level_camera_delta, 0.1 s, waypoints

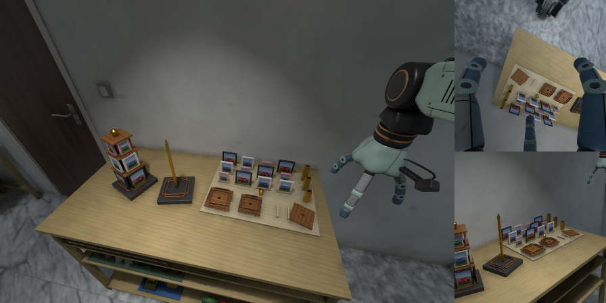R 315 353 306, 0 100 0, -96 0 28, 142, tips 0 -82 147, 71 41 147, -71 41 147. Base. Head 16 37. Camera 779, 0 60 80, 100 0 0

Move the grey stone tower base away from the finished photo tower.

R500499500500500500500 B524526567
